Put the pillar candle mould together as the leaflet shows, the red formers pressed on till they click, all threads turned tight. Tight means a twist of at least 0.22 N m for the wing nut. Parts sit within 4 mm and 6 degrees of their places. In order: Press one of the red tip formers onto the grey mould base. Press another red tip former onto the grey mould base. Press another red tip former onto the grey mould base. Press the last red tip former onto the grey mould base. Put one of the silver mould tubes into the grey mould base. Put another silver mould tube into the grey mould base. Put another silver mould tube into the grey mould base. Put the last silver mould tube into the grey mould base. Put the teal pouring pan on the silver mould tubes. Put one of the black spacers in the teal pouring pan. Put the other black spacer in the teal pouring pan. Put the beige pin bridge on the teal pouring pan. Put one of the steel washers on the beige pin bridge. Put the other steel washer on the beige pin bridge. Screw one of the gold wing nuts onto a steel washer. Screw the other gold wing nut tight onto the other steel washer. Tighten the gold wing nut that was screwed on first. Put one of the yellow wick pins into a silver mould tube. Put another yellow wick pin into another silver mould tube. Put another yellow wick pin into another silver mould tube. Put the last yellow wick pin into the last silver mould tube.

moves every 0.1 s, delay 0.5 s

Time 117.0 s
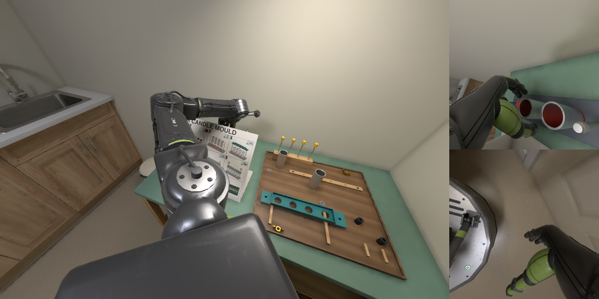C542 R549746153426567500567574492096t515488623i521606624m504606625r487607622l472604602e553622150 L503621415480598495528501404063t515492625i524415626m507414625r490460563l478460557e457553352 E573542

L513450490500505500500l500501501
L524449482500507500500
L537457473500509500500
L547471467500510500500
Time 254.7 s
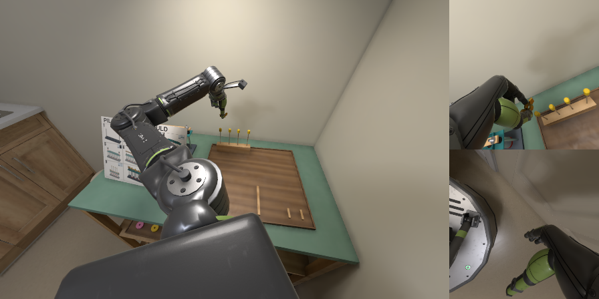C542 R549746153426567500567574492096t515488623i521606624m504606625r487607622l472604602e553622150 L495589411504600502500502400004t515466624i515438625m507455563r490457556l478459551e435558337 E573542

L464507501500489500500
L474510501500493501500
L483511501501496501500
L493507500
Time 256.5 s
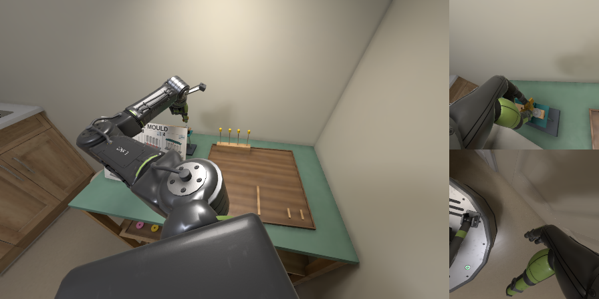C542 R549746153426567500567574492096t515488623i521606624m504606625r487607622l472604602e553622151 L451597414503600505549502413004t515466624i515438625m507455563r490457556l478459551e424561323 E573542

L501504499
L501503499
hold
hold
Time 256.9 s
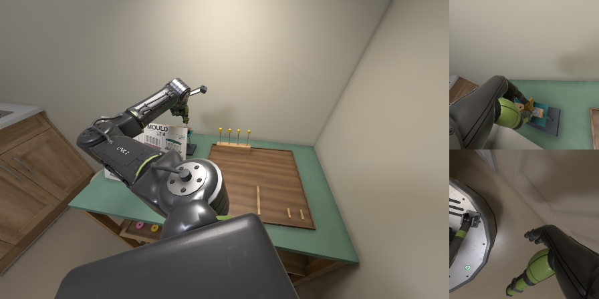C542 R549746153426567500567574492096t515488623i521606624m504606625r487607622l472604602e553622151 L451600413502600505549503413004t515466624i515438625m507455563r490457556l478459551e424561323 E573542

hold
L501498499
hold
L501501498
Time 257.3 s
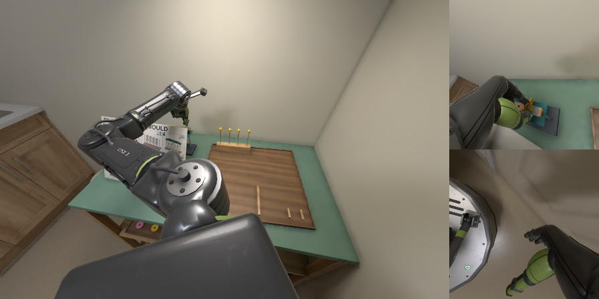C542 R549746153426567500567574492096t515488623i521606624m504606625r487607622l472604602e554622150 L451602413502600505549503413004t515466624i515438625m507455563r490457556l478459551e424563323 E573542

L501504499
L501506499
L501506499
L501505500
L502504500
L502502499
hold
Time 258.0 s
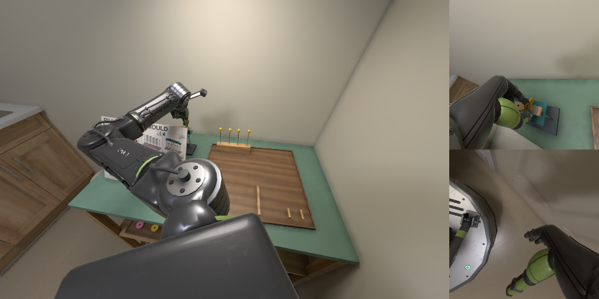C542 R549746153426567500567574492096t515488623i521606624m504606625r487607622l472604602e553622150 L451603413502600505549503413004t515466624i515438625m507455563r490457556l478459551e423563322 E573542

hold
L502500499t500494498i501506498
L502499498501500501500t500498499i500502499
L502498497503500502500t500501500i500499500
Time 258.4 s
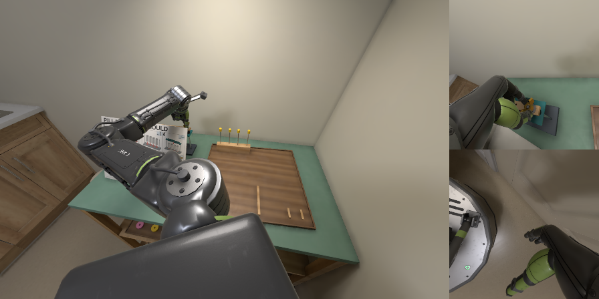C542 R549746153426567500567574492096t515488623i521606624m504606625r487607622l472604602e553622150 L451606413502600505549503413004t515466624i515439625m507455563r490457556l478459551e424564322 E573542

L503497497505498504500t500504500i500497500
L511498499507490506500t500506500i500496500
L521501502508481507500t500513500i500488499m500501505r500502503l500500503
L528502500508476508500i500488499m500501506r500501503l500501503
L528503495508475509500m500500506r500502506l501502506
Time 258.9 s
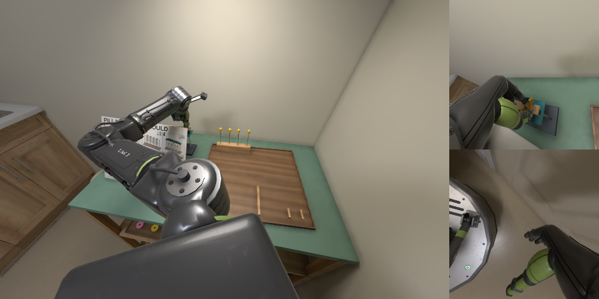C542 R549746153426567500567574492096t515488623i521606624m504606625r487607622l472604602e554622150 L451606413502600505549504413005t515466624i515438625m507455563r490457556l478459551e423564322 E573542

L521502489506476509500i500500501m500500506r500501504l500501504e527499530
L513501486503476507500m500500505l500500503
L503500485500476504500i500509500r500500502l500500502e521494520
L493499487498476502500i499509499r500500502e517487516
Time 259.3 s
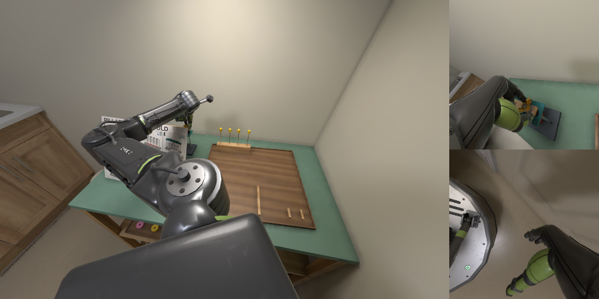C542 R549746154426567500567574492096t515488623i521606624m504606625r487607622l472604602e554622151 L455606413493599514560516421015t515473624i515430625m507456564r490457557l478459551e426563326 E573542

L486499494498475501500r500500502e515484514
L483499502499477500500r500500502l501500501e516486513
L483500510500486500500e511488510
L486500515500495500500i499497500m499500501e508490506
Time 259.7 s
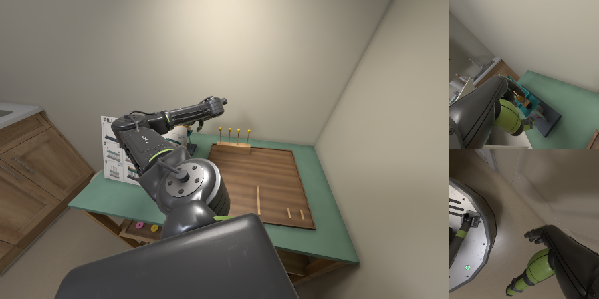C542 R549746153426567500567574492096t515488623i521606624m504606625r487607622l472604602e554622150 L462607410476595517580530449027t515480624i516420626m507456572r490459562l478460557e436562338 E573542

L494500518i499495500l500501501e510495507
L503499519i500495501
L512499516i500496501
L518500511
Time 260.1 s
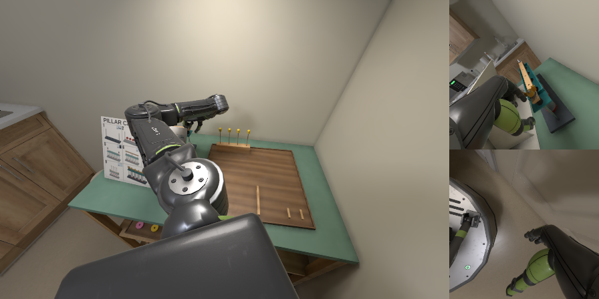C542 R549746153426567500567574492096t515488623i521606624m504606625r487607622l472604602e553622151 L457607407470595506593531479022t515480624i516431625m507456573r490459565l478460559e443557344 E573542

L521499502i501501500
L521498494i501503500
L516498486i501505499
L509498480
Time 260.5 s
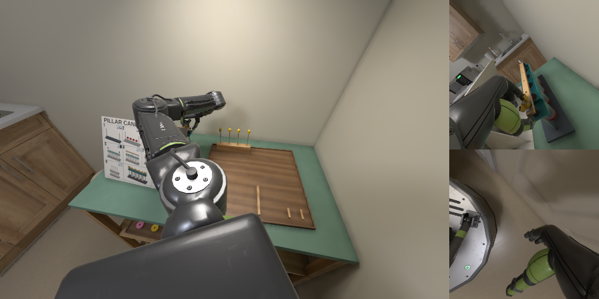C542 R549746154426567500567574492096t515488623i521606624m504606625r487607622l472604602e554622151 L454607415469595505594531483024t515480624i514427625m506456574r490459566l479461560e448554348 E573542

L499499479i500506499
L491499481i500505500e486494492
L484499487i499503500e487490491
L480499495e490488493
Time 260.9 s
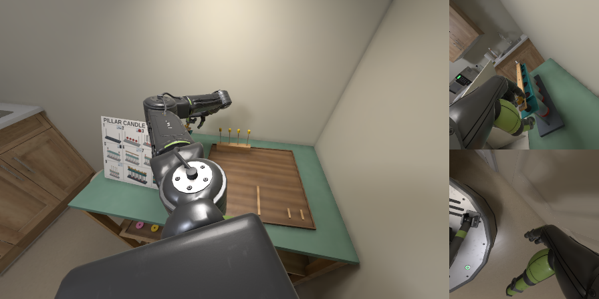C542 R549746153426567500567574492096t515488623i521606624m504606625r487607622l472604602e553622150 L461607416469595505593531483026t515480624i515421626m506456574r490459566l478461560e453554350 E573542

L481499504i499498500e495490496
L485499511i499496500e501492500
L492499517i499495501e508496505
L500500520i499495501
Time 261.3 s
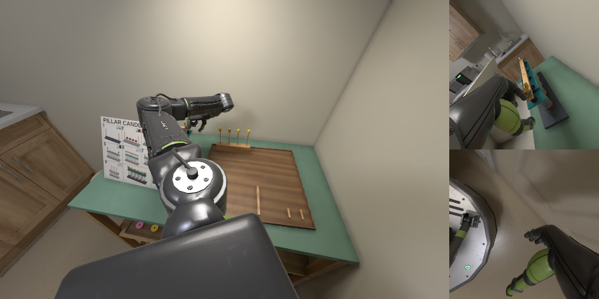C542 R549746153426567500567574492096t515488623i521606624m504606625r487607622l472604602e553622150 L461608409469595505593531483023t515480624i516429625m506456574r490459566l478461560e448553348 E573542

L509500518i500496500
L517500513i500498500
L521499504
L521498495i501503500
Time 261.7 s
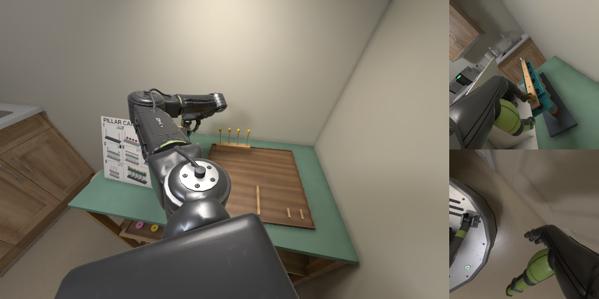C542 R549746154426567500567574492096t515488623i521606624m504606625r487607622l472604602e553622150 L454607410469595505593531483022t515480624i515431625m506456574r490459566l478461560e446549346 E573542

L517498487i501505500
L511498481i501506499
L501498479i500507499
L493498481i500506499
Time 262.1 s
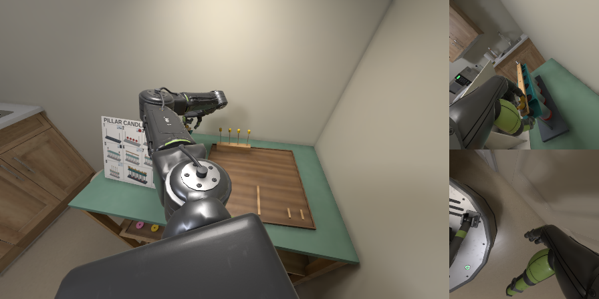C542 R549746153426567500567574492096t515488623i521606624m504606625r487607622l472604602e554622150 L456608417469595505594531483026t515480624i514422625m506456574r490459566l478461560e453550350 E573542

L485499486
L481499493i499501500e488492492
L480500502e493493495
L483500510i498497501e499496499
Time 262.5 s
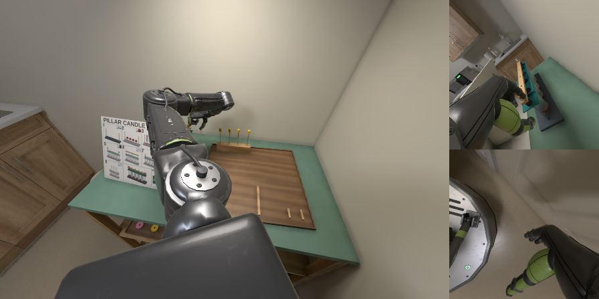C542 R549746153426567500567574492096t515488623i521606624m504606625r487607622l472604602e553622150 L463608413469595505593531483026t515480624i515423626m506456574r490459566l478461560e453550350 E573542

L490500516i499495501
L498500520i499494501
L507500519
L515499514i500497500
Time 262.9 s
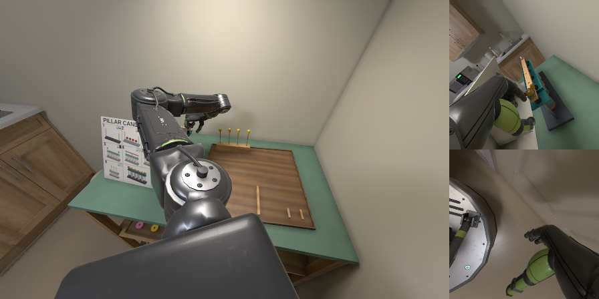C542 R549746153426567500567574492096t515488623i521606624m504606625r487607622l472604602e553622150 L458608408469595505593531483022t515480624i516431625m506456574r490459566l478461560e447548347 E573542

L520499506i501500500
L522498497i501502500
L518498489i501505500
L513498483i501506499
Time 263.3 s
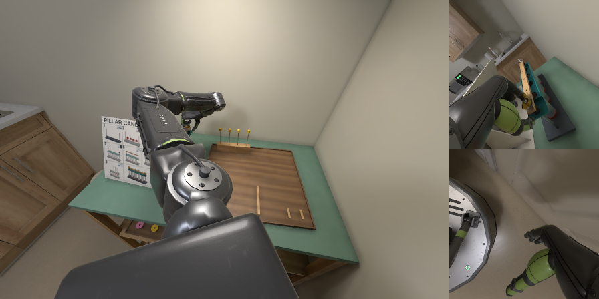C542 R549746154426567500567574492096t515488623i521606624m504606625r487607622l472604602e553622151 L453608414469595505594531483024t515480624i514427625m506456574r490459566l478461560e449547348 E573542

L504498479i501507499
L495498479i500506499
L486499484i499504499
L481499491i499502500
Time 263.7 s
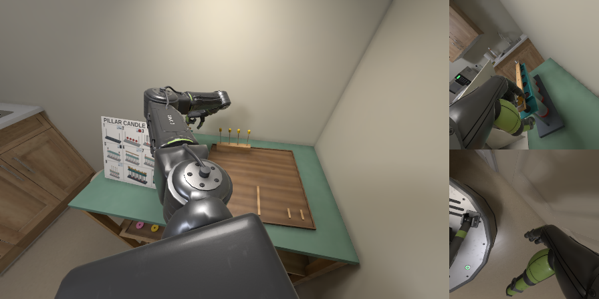C542 R549746153426567500567574492096t515488623i521606624m504606625r487607622l472604602e553622150 L460608417469595505594531483027t515480624i514421626m506456574r490459566l478461560e455549351 E573542

L480499500i499500500
L483499508i499497501
L489500515i499495501
L497500518i499494501
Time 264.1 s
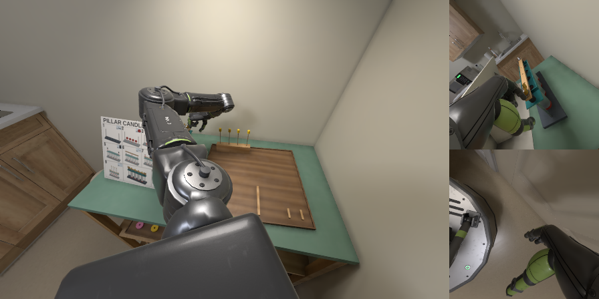C542 R549746153426567500567574492096t515488623i521606624m504606625r487607622l472604602e553622150 L462608409470595505593531483023t515480624i516428625m506456574r490459566l478461560e451548349 E573542

L507500517
L512499514i500497500
L508498507
L501495501500500499500i501502500
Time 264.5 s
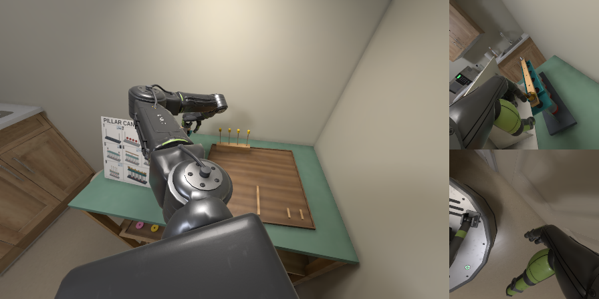C542 R549746153426567500567574492096t515488623i521606624m504606625r487607622l472604602e553622151 L455608409469595505594531483021t515480624i515432625m506456574r490459566l478461560e447546347 E573542

L498490498500500496500i501504500
L499485498499501492500i501504500
L499484499498501488500i501504499
L498485499498500486500e487503493
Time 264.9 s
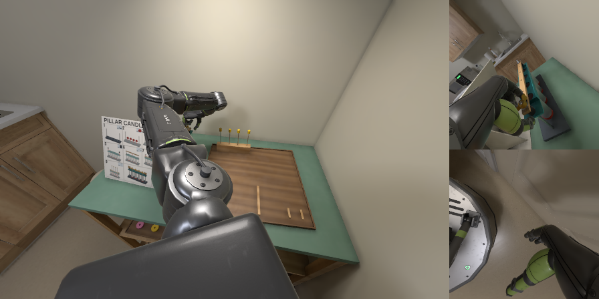C542 R549746153426567500567574492096t515488623i521606624m504606625r487607622l472604602e553622150 L455608416469595505594531483026t515480624i514423626m506456574r490459566l478461560e452548349 E573542

L495490497498500488500i500503500e487502492
L492495495498500491500i499500500e487500491
L490498494498500492500
L491499494499500492500
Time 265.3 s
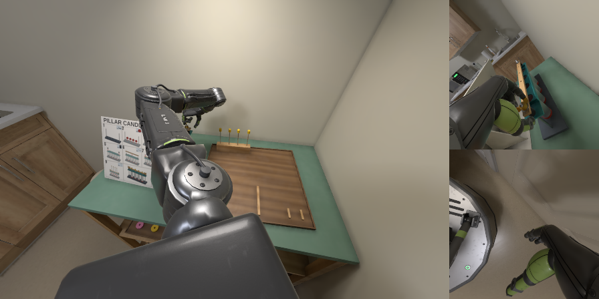C542 R549746153426567500567574492096t515488623i521606624m504606625r487607622l472604602e553622150 L455605416475597504595525483026t515480624i515423626m506456574r490459566l478461560e449547348 E573542

L495498496
L499498497
L501499499500500500500
hold
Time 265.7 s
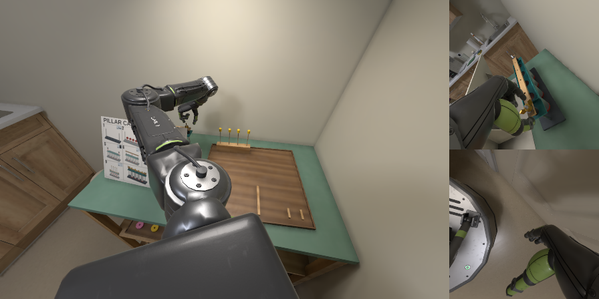C542 R549746153426567500567574492096t515488623i521606624m504606625r487607622l472604602e553622150 L454601415492600501598508482024t515480624i515427625m506456574r490459566l478461560e444547344 E573542

L503498499
L515492495500503500500t500495500i500504500m500500499r500500499l500499499
L529487491500506500500t500500501i500499500m501500500r500501500
L543487487500510500500t500496500i500504500m500500499e506494504
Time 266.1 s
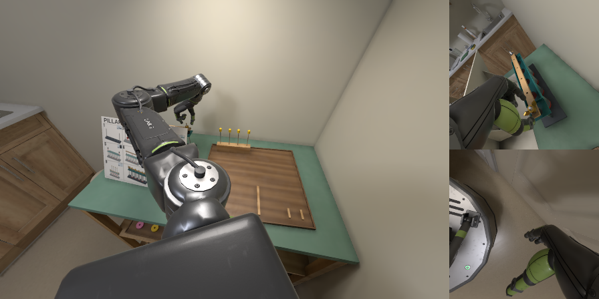C542 R549746153426567500567574492096t515488623i521606624m504606625r487607622l472604602e553622151 L452601414500600500598500482024t515480624i515427625m506456574r490459566l478461560e440547342 E573542

L554490485500514500500t500501500i500499500m500500501r500500501l501500501e510488506
L560493483500517500500e514487508
L562494481500518500500t500502500e516498511
L562496479500519500500e517505512
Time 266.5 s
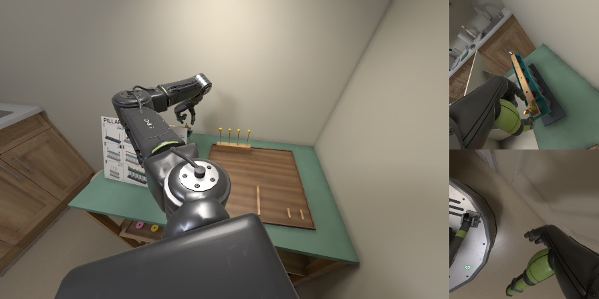C542 R549746153426567500567574492096t515488623i521606624m504606625r487607622l472604602e553622150 L454600413500600500598500481023t515479624i515427625m506456574r490459565l478461560e441547342 E573542

L560497478500519500500
L558501474500520500500
L558503472500521499500
L557506469500522499500
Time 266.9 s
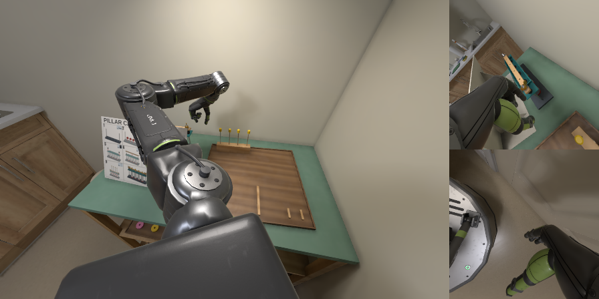C542 R549746153426567500567574492096t515488623i521606624m504606625r487607622l472604602e553622150 L475596407500600500593500462021t515478624i515428625m506456574r490460566l479461560e444543344 E573542

L555507467500522500500
L553509465500522500500
L552511464499522500500
L550513462499523499500
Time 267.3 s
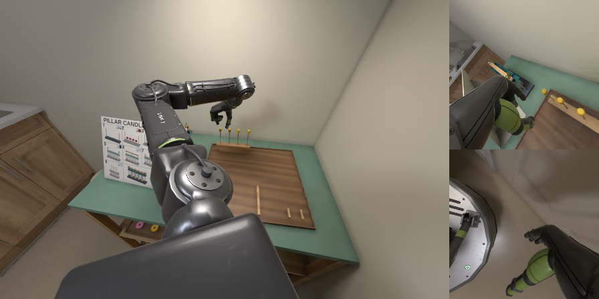C542 R549746153426567500567574492096t515488623i521606624m504606625r487607622l472604602e553622150 L501596398499600500578501438023t515479624i515427625m506456575r490460566l479461560e452545349 E573542

L548514460500523499500
L545514456500523499500
L541515453500523500500e534513506
L537515450500523500500
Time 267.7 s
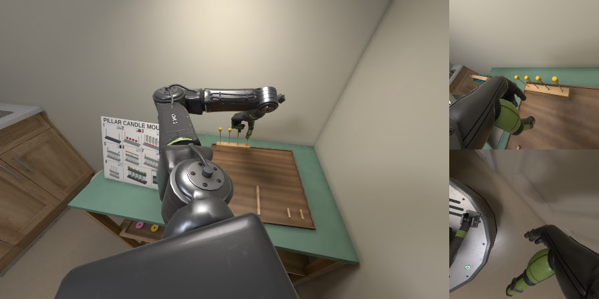C542 R549746153426567500567574492096t515488623i521606624m504606625r487607622l472604602e553622150 L525599384500600500554501416023t515479624i515427625m506456575r490460566l479461560e463550355 E573542

L533515447500523499500
L528517444500522499500
L524516442500522499500
L519516440499522500500
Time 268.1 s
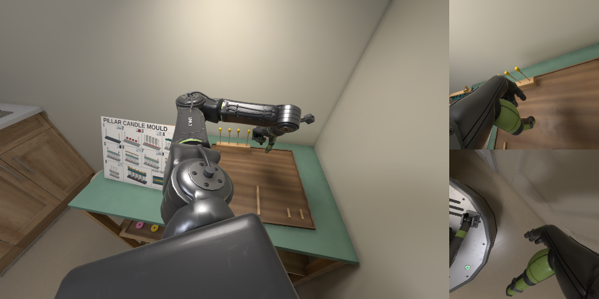C542 R548746153426567500567574492096t515488623i521606624m504606625r487607622l472604602e553622150 L546605367500600500522500403023t515479624i515427625m506456575r490460566l479461560e477556358 E573542

L515516440499521500500e538517491
L512516439500520500500e541518488
L509515439500519499500e541521484
L507515440499517500500e541523480
